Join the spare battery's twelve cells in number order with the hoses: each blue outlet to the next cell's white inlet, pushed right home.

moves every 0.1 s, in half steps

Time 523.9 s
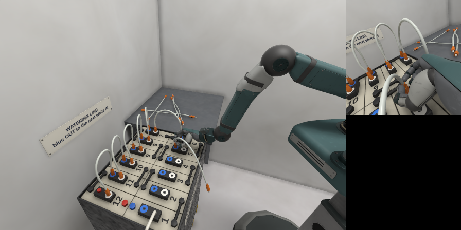C532 R502638406419550468463500593003t517532607i518558609m506543574e585532386

Rt500504500i500499499
Rt500504500
hold
Rt500503499
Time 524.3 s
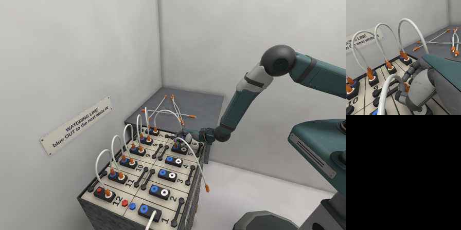C532 R502638406419550468463500593000t517536607i518558608m506543574e585532386

Rt500503500
hold
Rt500498499
Rt501509494i502489494m500500498
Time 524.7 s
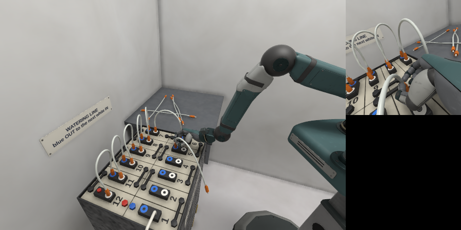C532 R502638406419550468463500593000t517537606i518558608m506543574e585532386

Rt503518487i504480487m501500497
R496500500t504525482i506475481
R494500499t504525481m500500497
R494500499m500500497
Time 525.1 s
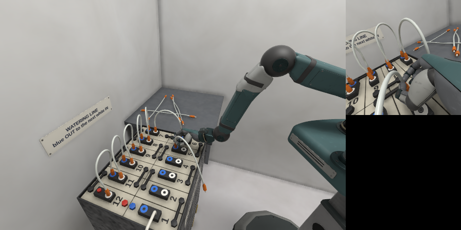C532 R501638406419550468463500593000t518539605i519556607m506543571e585532386

Rt503522485i505478484m500500497
R500504500500500500500t504524483i506476482m500500497
R501510498t504524482m500500497
R502516496i506476481m500500497
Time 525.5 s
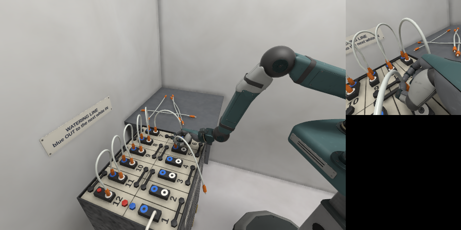C532 R501638406419549468463500593000t518539605i519556608m507543567e585533386

R502522496m500500497
R503528495m500500497
R503534495t504524483m500501498
R503538495499500497500i506476483m500501498
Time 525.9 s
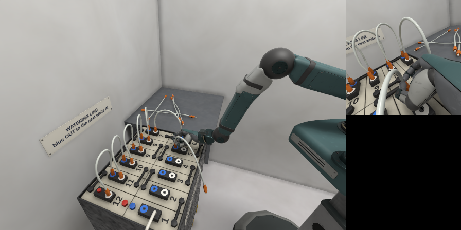C532 R501639405419548468463499593000t518539604i519556606m507544564e585534386

R506540494i505476483m500501499
Rt503524485m500501499
hold
Ri505476484
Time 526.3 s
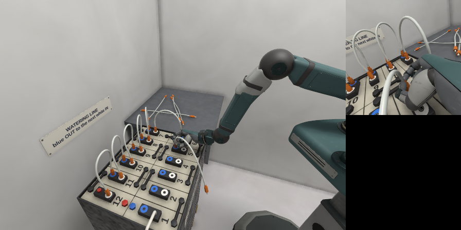C532 R501640405419548468463498593000t519539603i519557606m506545563e584535386

hold
R504532493
R503522495
R499512497
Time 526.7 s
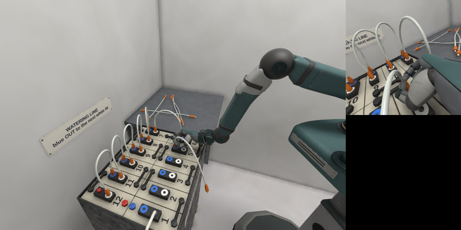C532 R501639405419549468463499593000t518539604i519556606m506545563e585535386

R499512497
hold
R498522495498500499500
R499530493
